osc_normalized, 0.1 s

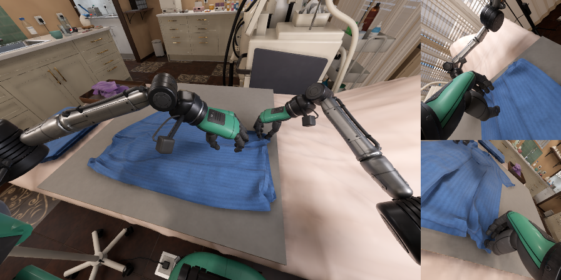R 613 -61 800, 0 4 -100, 15 99 4, 9, tips 15 35 125, 21 59 126, 4 59 125, -13 59 122, -28 61 109. L 435 60 905, 23 -7 -97, -10 99 -9, 41, tips 15 -19 125, 21 -75 125, 4 -75 126, -13 -75 122, -28 -77 109. Base. Head 15 35. Camera 178 23 1214, 65 21 -73, 25 -97 -6

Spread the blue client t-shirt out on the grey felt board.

[0.000, 0.000, 0.000, 0.000, 0.000, 0.000, 0.79, -0.007, -0.003, 0.002, 0.000, 0.000, 0.000, 0.000, 0.000, 0.000, 0.000, 0.000, 0.000, 0.000, 0.000, 0.000, -0.020, -0.047, -0.034, 0.006, 0.003, -0.017, 0.14, 0.000, 0.000, 0.000, 0.000, 0.000, 0.000, 0.000, 0.000, 0.000, 0.000, 0.000, 0.000, 0.000, 0.000, 0.000, 0.000, 0.000, 0.000, 0.000, 0.000]
